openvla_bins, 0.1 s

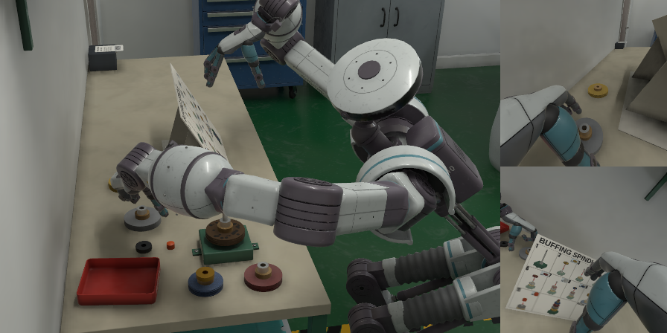R -41 -238 1876, 0 88 47, -100 -5 8, 119, tips 21 -14 152, 30 130 154, 6 130 154. L -271 94 1721, 24 64 73, 81 28 -51, 72, tips 21 5 153, 22 -120 154, 8 -54 92. Camera 961, 0 -88 -47

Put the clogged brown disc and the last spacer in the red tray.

128 128 128 128 128 128 255 128 128 128 128 128 128 128 128 128 140 127 114 128 128 128 153 128 128 128 128 128 128 128 128 129
